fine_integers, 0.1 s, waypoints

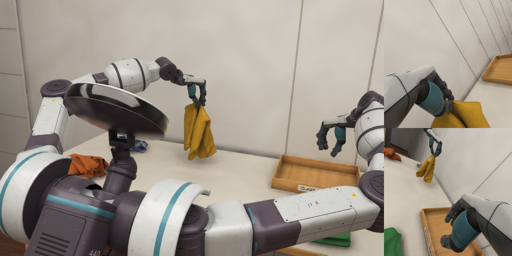R 892 -466 1024, 9 11 -99, 66 73 14, 36, tips 22 30 153, 30 86 155, 6 86 154. L 989 113 1121, 31 -16 -94, -83 43 -35, 0, tips 21 -46 153, 32 -62 155, 6 -63 154. Base. Camera -482 -473 1487, 88 37 -30, 40 -92 3
89235,-46621,102425,11082,28800,2111,3561,2164,2975,15323,2989,8571,15464,587,8582,15442,98903,11260,112120,-15124,24991,-4534,0,2061,-4593,15332,3190,-6226,15491,612,-6336,15426,0,0,0

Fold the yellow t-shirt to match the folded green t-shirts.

89213,-46636,102424,11080,28800,2118,3550,2180,2911,15366,2986,8577,15462,590,8589,15438,101467,9362,111814,-17021,23317,-4364,0,2406,-6755,14557,2857,-4625,14879,655,-5690,15094,-3,-44,1
